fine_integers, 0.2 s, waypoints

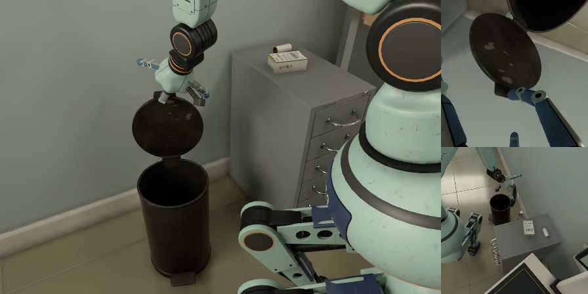R 417 -354 543, 39 -42 -82, 89 41 22, 140, tips 0 -112 126, -9 1 137, -98 56 127. Camera 226 451 1005, 4 -79 -61, -100 -5 0
41733,-35424,54254,14371,20941,-1691,14007,0,-11202,12612,-938,82,13743,-9762,5627,12674

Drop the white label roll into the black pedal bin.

41720,-35367,54261,14359,20908,-1591,13623,0,-11278,12563,-237,-72,13966,-9726,5665,12670
